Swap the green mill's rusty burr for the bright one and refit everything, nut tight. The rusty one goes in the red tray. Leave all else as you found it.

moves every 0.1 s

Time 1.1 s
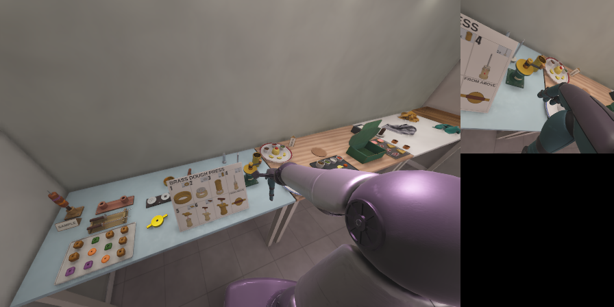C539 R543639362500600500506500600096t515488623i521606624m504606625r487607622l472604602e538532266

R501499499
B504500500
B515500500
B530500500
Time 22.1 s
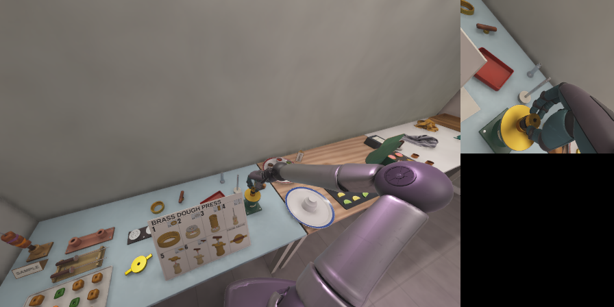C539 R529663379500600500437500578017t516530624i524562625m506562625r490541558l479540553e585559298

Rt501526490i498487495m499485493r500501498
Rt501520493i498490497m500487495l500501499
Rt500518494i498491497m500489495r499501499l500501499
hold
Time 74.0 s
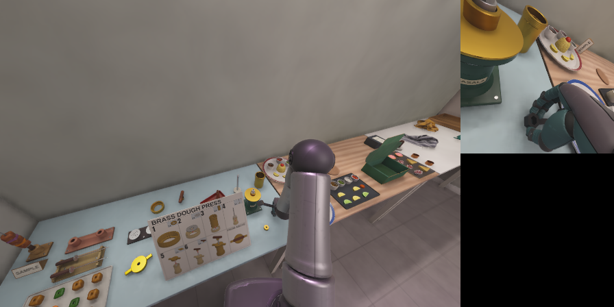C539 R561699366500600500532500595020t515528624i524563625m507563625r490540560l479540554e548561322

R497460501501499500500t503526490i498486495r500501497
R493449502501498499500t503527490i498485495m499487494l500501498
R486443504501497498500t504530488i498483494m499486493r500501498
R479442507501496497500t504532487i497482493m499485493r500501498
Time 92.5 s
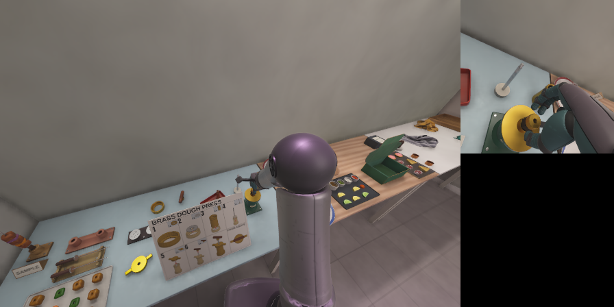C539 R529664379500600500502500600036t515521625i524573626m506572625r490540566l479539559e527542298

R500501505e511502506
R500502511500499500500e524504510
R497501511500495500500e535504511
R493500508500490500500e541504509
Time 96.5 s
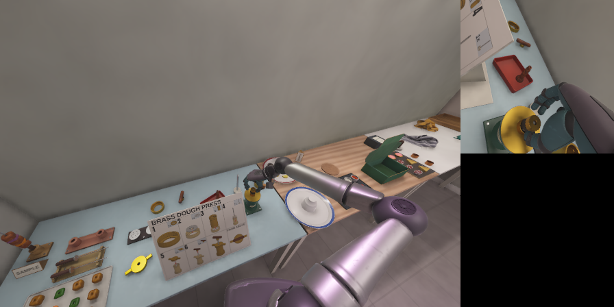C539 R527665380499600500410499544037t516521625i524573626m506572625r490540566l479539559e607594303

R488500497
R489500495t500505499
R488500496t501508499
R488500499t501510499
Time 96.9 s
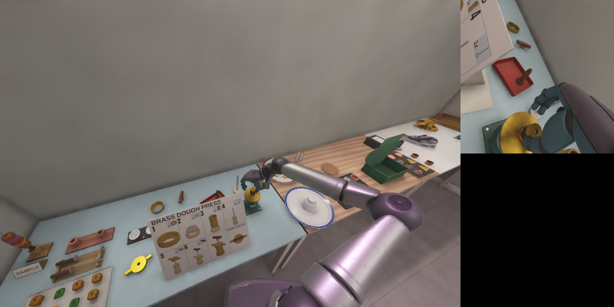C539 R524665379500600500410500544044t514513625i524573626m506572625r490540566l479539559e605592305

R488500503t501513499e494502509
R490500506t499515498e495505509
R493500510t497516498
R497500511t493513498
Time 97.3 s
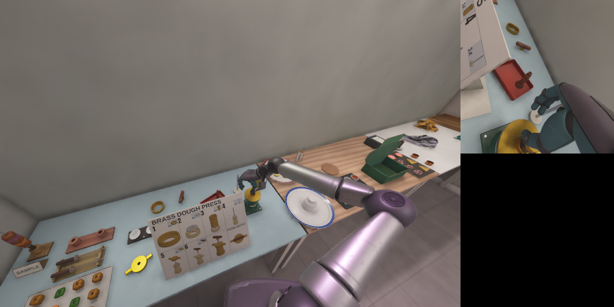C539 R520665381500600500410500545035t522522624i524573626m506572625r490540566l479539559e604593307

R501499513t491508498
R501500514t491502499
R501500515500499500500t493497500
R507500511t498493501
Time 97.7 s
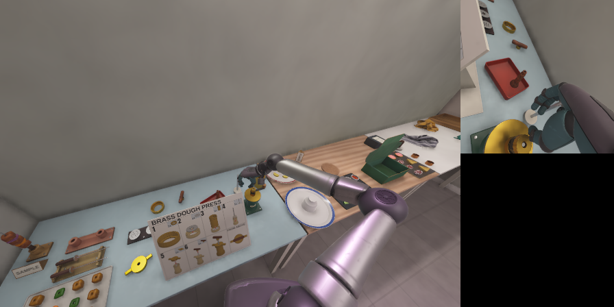C539 R520665386499600500410500544027t512530622i524573626m506572625r490540566l479539559e602595310

R517499506t502492502
R523499497t503493502
R523499487
R516499478e515499479
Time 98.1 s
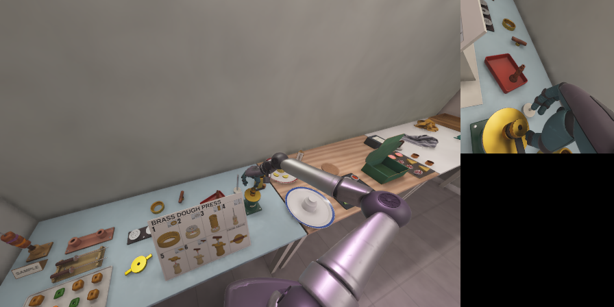C539 R527665386500600500410500544035t514522624i524573626m506572625r490540566l479539559e605596307

R508498474t501499500e513497480
R502498480
R500498489
hold
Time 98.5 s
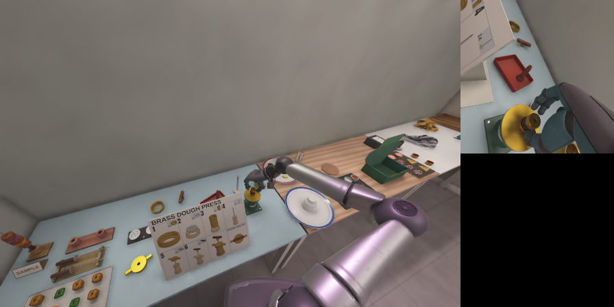C539 R529664379499600500410499544036t515521625i524573626m506572625r490540566l479539559e608595302

hold
Rt500506500i500494500m500495500
hold
Ri500493500m500495500
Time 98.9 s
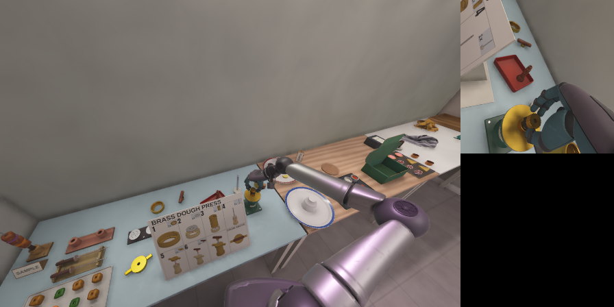C539 R529664379499600500410500544027t515526625i524567626m506568625r490540566l479539559e608595302

Rt500505500i500493500m500495500
Rt500505500i500493500m500495500
Rt500500499i499493500m500495500
Rt500507498i499495498m500497499
Rt502523492i498488495m499491495r500501498l500500498
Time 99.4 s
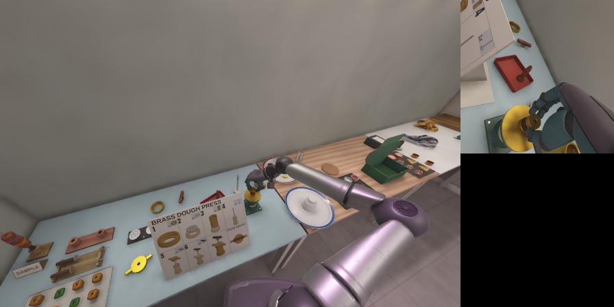C539 R529664379499600500410500544021t515527624i524562626m506564626r490540566l479539559e608595302

Rt504536485i497483492m499485492r500500497
Rt505539482i496481492m499483491r500500497l501500497
R500499500500502500500t504537483r500500497
R500499500500509500500r500500497l501501498
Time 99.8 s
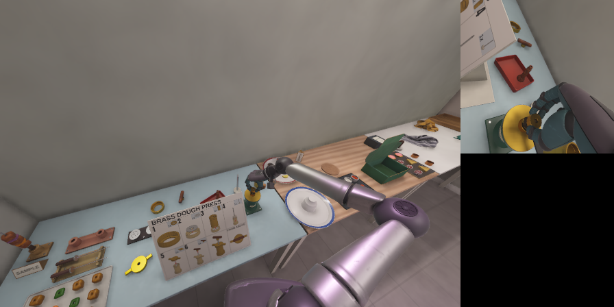C539 R529664379499600500410500544017t516530624i524561625m505563625r490540562l479539556e608595302

R500499500500519500500i497481492m500483492r500500497l500500498
R500499500501530499500r500500497l500500498
R500499500501538499500
R500499500501540500500r500501497l500501498
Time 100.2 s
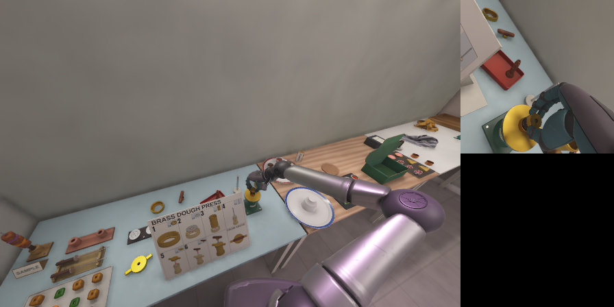C539 R528665379500600500427501569017t514530624i525560625m506563625r490540559l479540554e602579299

R501499500500535500500e435424498
R501499500500529500500
R502499500500524500500t509536483i496483493m499481491r499501499l500501499
R502499500501523500500
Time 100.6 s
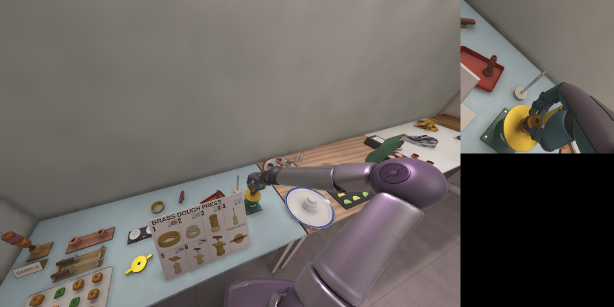C539 R528665379500600499458501591016t509531623i525559625m507564625r490541557l479541552e580555299

R502499500501523500500t512536483r499501499l500501499e414461501
R502498500501522500500e414470499
R503498500500520500500t514537483r500502499
R503498500500519500500
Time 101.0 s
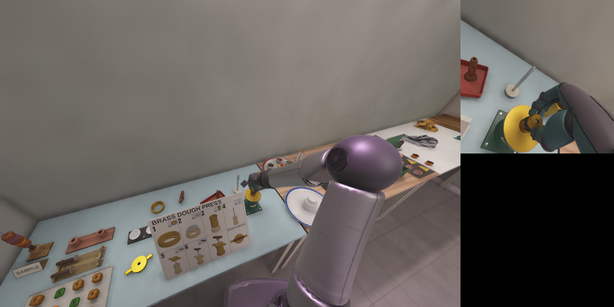C539 R529665379499600500482500598015t508531623i525558625m507564625r490542556l478542551e553544299

R503498500500519499500t516537483
R503498500501519499500t518537482m498480490
R503498500501519499500
R503498500500520499500t520537482m497479490
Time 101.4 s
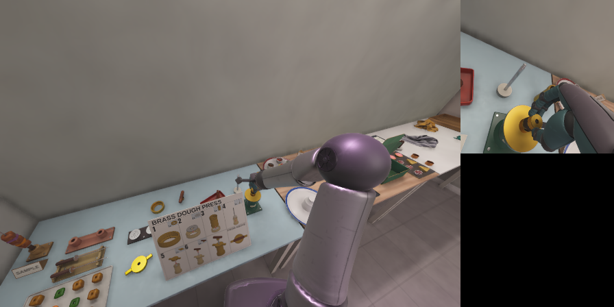C539 R528664379499600500503500600014t506531623i525557624m508564625r490543556l478542551e549543299

R503498500500529500500
R504498499500539500500t524537482
R503498499500545499500
R503498499500546499500
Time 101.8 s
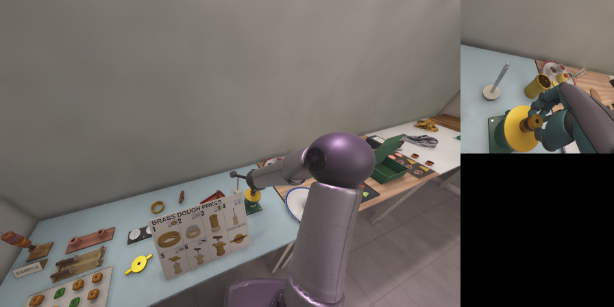C539 R528665379499600501540500592012t505532623i525555624m504564625r490543556l478542551e545544302

R505498498499541499500
R507499497499534499500t515537481i496488495m501474487
R504500493499521500500t494519490i497486494m501480491
R500500493499511500500i497484493
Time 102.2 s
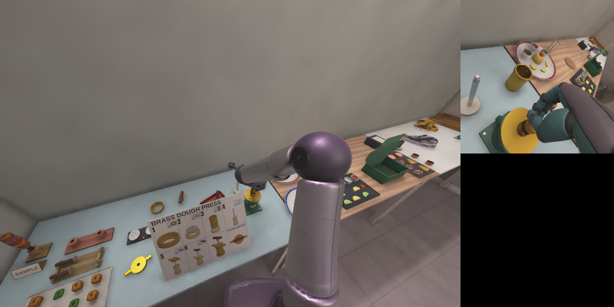C539 R529664380500600501573499568000t528551617i523555624m507557623r490543556l478542551e540547305

Rt492517491i497482493m498484493
R499501493
Ri496480492m502484492
Rt494517490m501483491
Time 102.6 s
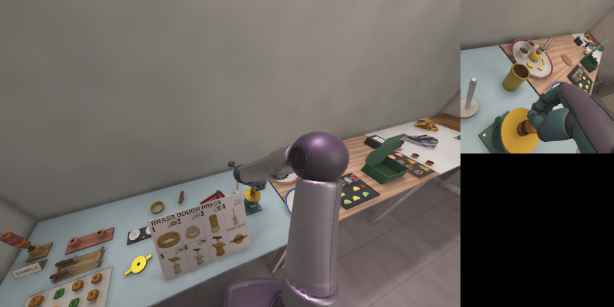C539 R530664380500600502576499565000t527552618i524557626m507557625r490543556l478542551e539547306

Rt493508496i497486494m499489494r500499502l501499501
Rt491488504i498501498m498501498r500497504l501499504
Rt489472507i500513500m501514501r500499506l500499505
R497502494498499500500t488469507i501514500m500515501r500499504l500499504
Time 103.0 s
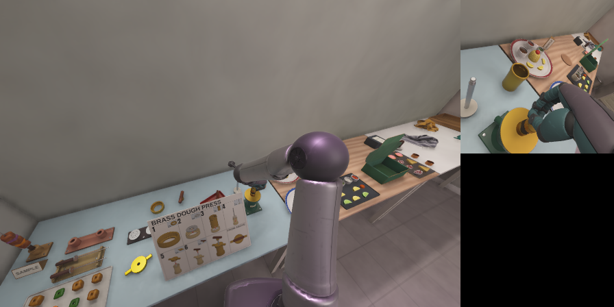C539 R530663380500600502576499565000t526552617i524561625m507561624r490541560l479541555e539547306

Rt486463508i500511500m499513501
R498505494498500500500t486461507m500505500r500500502l500500502
R499506495t488464504m500501500r500500502l500500502
R498507495498498500500t489466502m500499500r500500502
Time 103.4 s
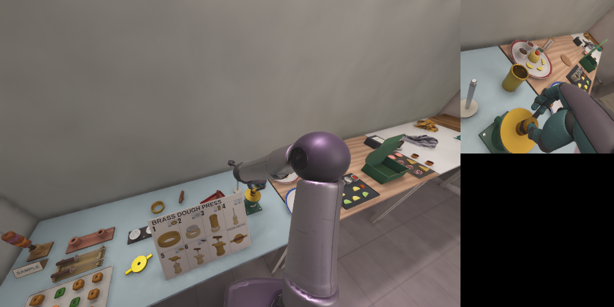C539 R529663380500600501576500565036t514522624i524572625m506573625r490541563l478540558e539546306

R499504497499491499500t497486501r500500502e506500500
R500499499500482500500t504509501r500500502l501500501
R501499499500467500500t506515501
R501500499500454500500t504512500r500499501l501499501
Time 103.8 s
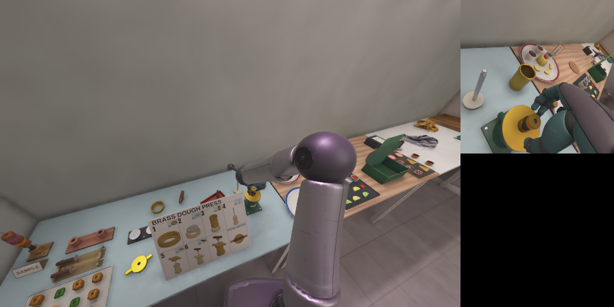C539 R529664379500600500562500578042t513515625i524572625m506572625r490541565l479540559e542545304

R501500498500445500500
R501500498500443500500
R501500497500453500500t501502500
R501499498500467500500
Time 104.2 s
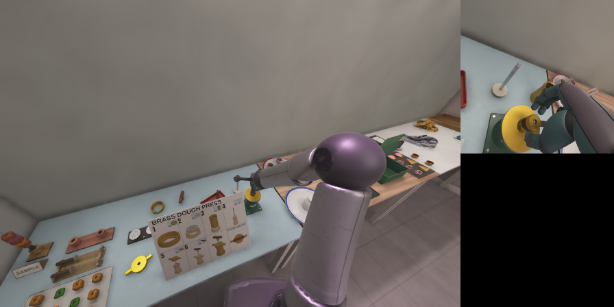C539 R529664379500600500503500600037t515521625i524572625m506572625r490540566l479539560e548543299

R501500499500478501500e493499499
R501499500500482501500e479498501
R500499500500483501500e479499502
R500498499500483500500
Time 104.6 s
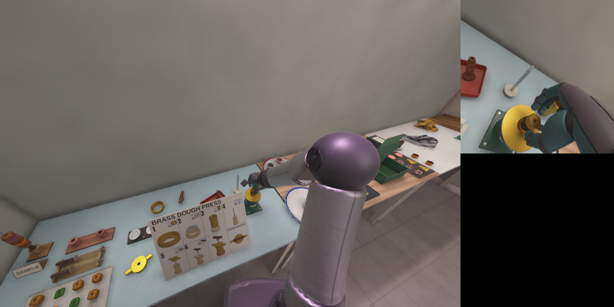C539 R529664379500600500477500597036t515522625i524572625m506572625r490540566l479539560e544543299

R501499499500480500500
R501500499500467500500
R501500499500457500500
R502500499500458500500
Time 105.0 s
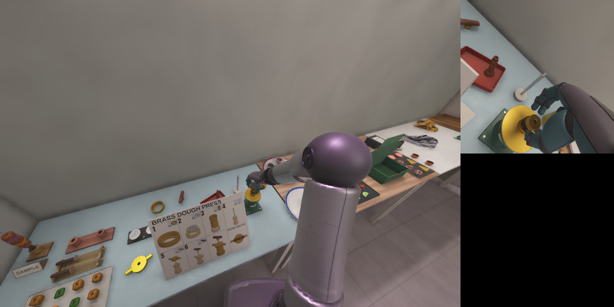C539 R529664379500600500444500583036t515522625i524572625m506572625r490540566l479539560e545544302

R502500498500467500500
R501500498500481501500
hold
hold
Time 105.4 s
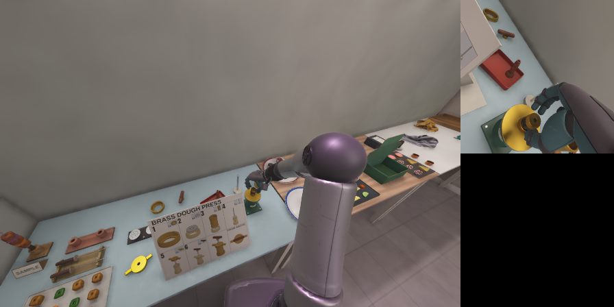C539 R529664379500600500422500563036t515522625i524572625m506572625r490540566l479539560e547547306

R500499499500500500500
hold
Rt500505500i500496500m500495500
hold
Rt500505500i500496500m500495500
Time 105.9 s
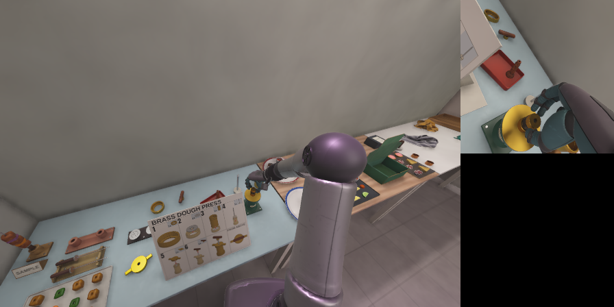C539 R529664379500600500422500563028t515526625i524569625m506568625r490540566l479539560e547547306

Rt500505500i500496500m500495500
Rt500505500i500496500m500495500
Rt499500500i500496500m500495500
Ri500496500m500499500
Ri500496500
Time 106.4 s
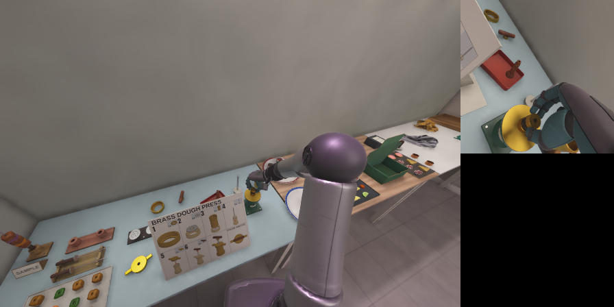C539 R529664379500600500422500563022t515527625i524563625m506564626r490540566l479539560e547547306

Ri500495500m500500499
Rt501511497i499497499m500495498
Rt503525491i498491496m500488495r500500498l500500498
Rt504537484i497484493m499482492r500500497
R500499500500501500500t503529489i498487495m499486494r500500497l501500497
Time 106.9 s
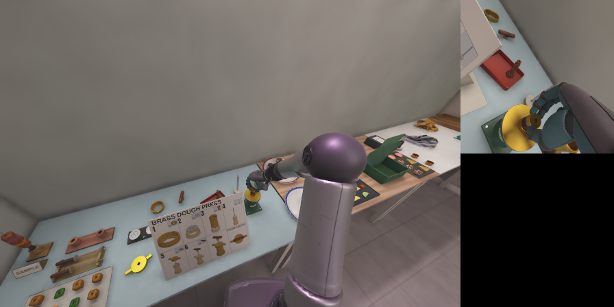C539 R529664379500600500422500563017t515530624i524562625m506563625r490540564l479539558e547547306

R500499500500506500500t503526491r500500497
R500499500500514500500t503526490i498488496r500500497l501501497
R500499500500525500500t503529489i498487496r500500497
R501499499500532500500t505533486i497486495m500485493r500500497l500500498
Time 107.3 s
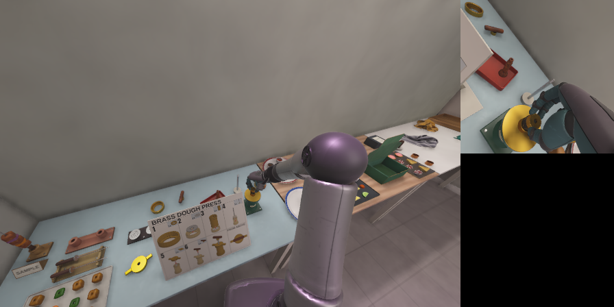C539 R529664379500600499436500577017t512530624i525560625m506563625r490540560l479540555e545546304

R501499499501530500500t507536484i497485494m499483492r500501497l500500498e495492488
R501499500501523500500t510537483m499481491l500500498
R502499500500514500500t513537483r500501498l500501498
Rt515537483m499479490
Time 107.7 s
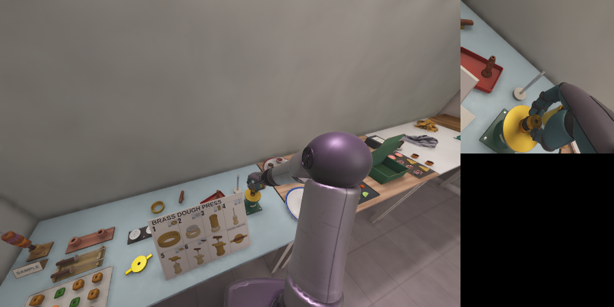C539 R529665379499600500457500590016t507530623i525559624m509564625r490541557l479540552e544544301

hold
Rt517537482r499501499l500501499
hold
Rt513528489i497490496m494483492
Rt503508498i499497499m498495498r501500500
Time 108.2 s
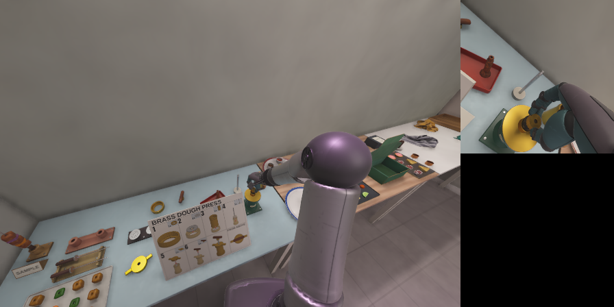C539 R529664379499600500457500590016t508530623i526559624m510564625r490542556l478541551e543543301

Rt499499500i500501500m501501500r501499501l500499501
Rt500497500i500503500m503503500
Rt501495500i500505500m501504500
R501498499t504483500i499519500m499516499r500499503l500500503
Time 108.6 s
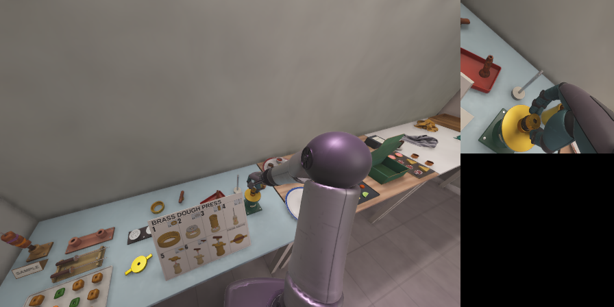C539 R529664379500600500458500591026t508525624i526564625m512568625r491541557l478540552e543543301

R500496499t505485500i498521500m497514499r499499506l501499503
R500492499t505490501i498513501m496509500r499500504
R500488499t504498500m496502500r500499503l501498503
R501480498500501500500i500499500r500500502
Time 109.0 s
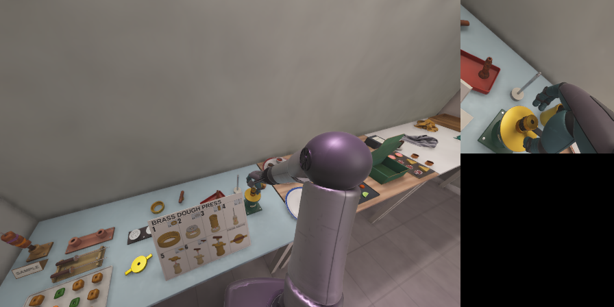C539 R529662379500600500458500591053t514513624i524581626m507580625r490539563l479539556e542542299

R501473495500502500500t501501500i500499500r500500502l500500502
R501469486501507500500r500500502l500500502
R502469474500511500500r500500502
R503470463500516500500l500500502
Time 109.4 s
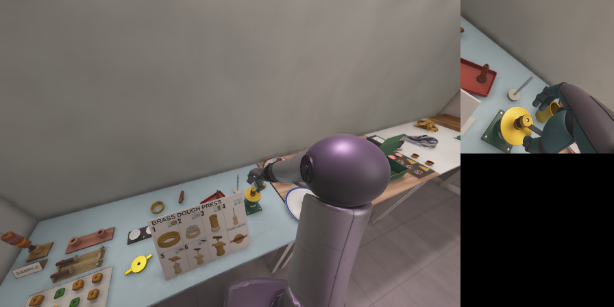C539 R529651374500600500466500594052t515513624i524580626m507580625r490539565l479538559e537538289

R504472458500519500500r500501501
R503477458500519500500
R503481463500517500500
R503487472500513500500
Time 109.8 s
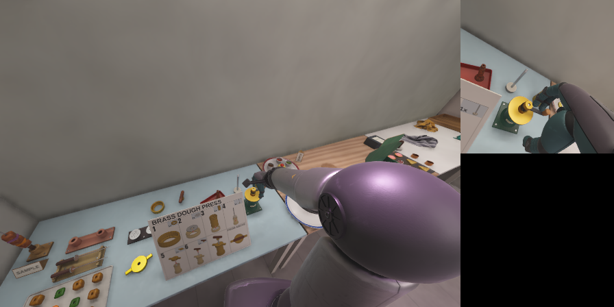C539 R530643360500600500487500599052t515513624i524580626m507580625r490540566l479539560e533532270

R502492482500509500500
R502497491
hold
R501500499
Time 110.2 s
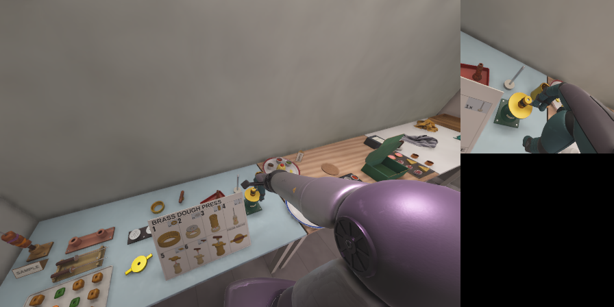C539 R531642357500600501493499600052t515513624i524580626m507580625r490540566l479539560e534532263

hold
hold
hold
hold
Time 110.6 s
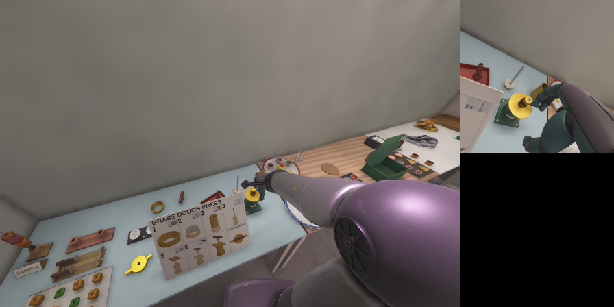C539 R530642357500600500493500600052t515513624i524580626m507580625r490540566l479539560e534532263

hold
hold
hold
hold
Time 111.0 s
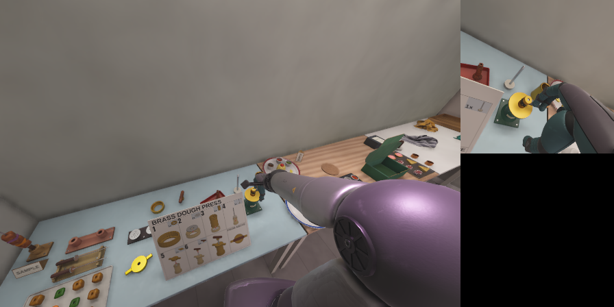C539 R530642357500600500493500600052t515513624i524580626m507580625r490540566l479539560e534532263

hold
hold
R501499499
done
